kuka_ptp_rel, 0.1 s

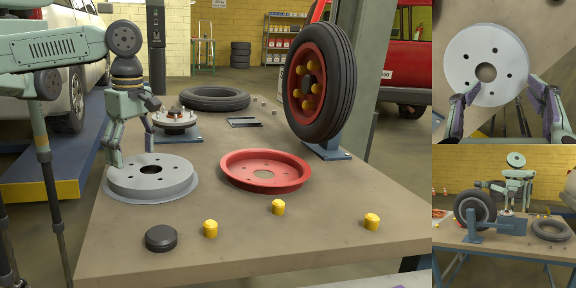R joints 87 102 -77 105 -74 99 48, 621 -250 80, 0 1 -100, -46 -89 -1, 88. Torso joints 618. Base. Camera 885 -872 357, -12 93 -35, 99 14 3

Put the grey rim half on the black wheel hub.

PTP_REL {A1 0.28, A2 -0.53, A3 -0.61, A4 -0.25, A5 -0.73, A6 -0.38, A7 -0.73}
